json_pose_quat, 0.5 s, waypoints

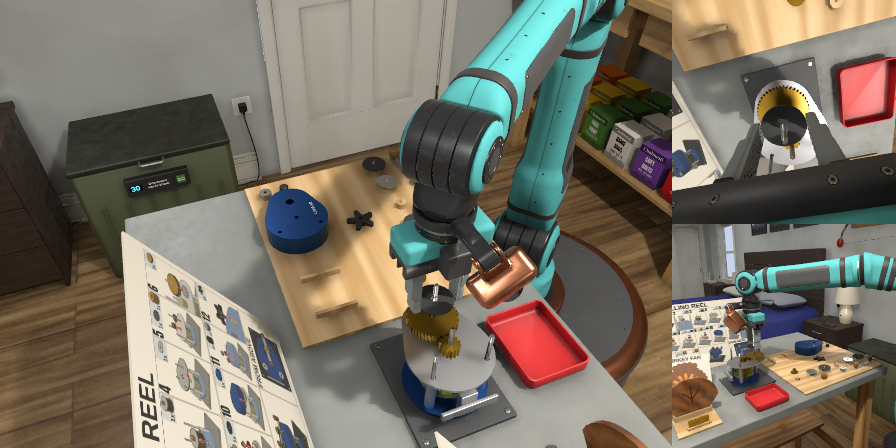R 505 334 996, -1 1 -100, -100 0 1, 49. Camera 750 708 1510, -22 -71 -66, -94 33 -4
{"arm": {"position": [0.505, 0.334, 0.996], "rotation": [0.003, 0.707, -0.708, -0.007], "gripper": 0.049}}

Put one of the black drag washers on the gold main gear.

{"arm": {"position": [0.505, 0.333, 0.965], "gripper": 0.041}}
